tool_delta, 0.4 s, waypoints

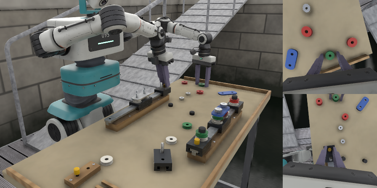R 113 380 1186, 20 97 17, 64 0 -77, 24. L 346 449 1385, 0 100 0, -63 0 77, 56. Base. Camera 463, 0 34 94, 100 1 0

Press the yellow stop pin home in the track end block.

R501500498500500500476 L500500500 B500500500
